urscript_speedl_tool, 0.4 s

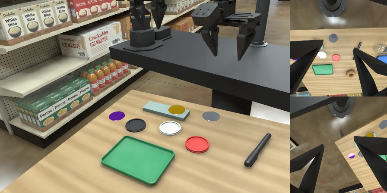R 1 189 811, 8 100 3, 69 -4 -72, 66. L 194 232 602, 5 100 -1, 67 -4 -74, 66. Camera 415, -4 49 87, 100 8 0

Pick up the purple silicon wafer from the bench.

speedl(in_tool([-0.168, 0.023, 0.079, 0.00, 0.02, -0.35]), a=5) # right
rq_move(0) # right
speedl(in_tool([0.001, -0.001, 0.000, 0.01, 0.00, 0.00]), a=5) # left
rq_move(0) # left
